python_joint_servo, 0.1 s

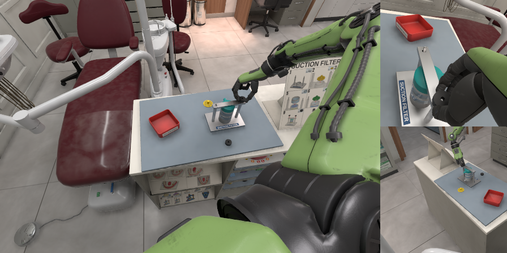R joints -52 114 70 52 94, 436 -493 149, -17 17 -97, 82 57 -5, 18, tips 16 30 123, 23 62 124, 6 63 123, -10 40 63. Torso joints 708. Base. Camera 111 -38 654, 50 -30 -81, -52 -86 0
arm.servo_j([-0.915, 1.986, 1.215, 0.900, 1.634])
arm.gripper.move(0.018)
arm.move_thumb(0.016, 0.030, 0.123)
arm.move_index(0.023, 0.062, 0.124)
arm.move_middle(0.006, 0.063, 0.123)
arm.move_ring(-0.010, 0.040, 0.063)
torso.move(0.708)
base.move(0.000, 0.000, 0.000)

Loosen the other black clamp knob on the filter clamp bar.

arm.servo_j([-0.934, 2.025, 1.197, 0.946, 1.509])
arm.gripper.move(0.003)
arm.move_thumb(0.020, 0.067, 0.105)
arm.move_index(0.021, 0.044, 0.117)
arm.move_middle(0.006, 0.046, 0.116)
arm.move_ring(-0.010, 0.040, 0.060)
torso.move(0.705)
